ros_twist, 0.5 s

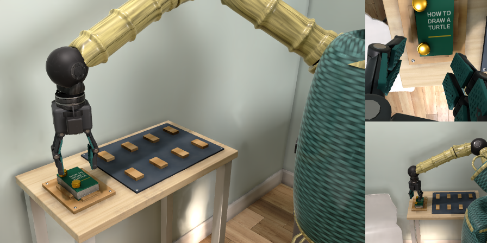R 664 287 104, 1 0 -100, -66 -75 -1, 62. Camera 119 872 551, 38 -83 -40, -90 -43 3

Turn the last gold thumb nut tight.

twist: {linear: {x: -0.122, y: -0.052, z: 0.116}, angular: {x: 0.00, y: 0.00, z: 0.00}}
gripper: {position: 0.080}
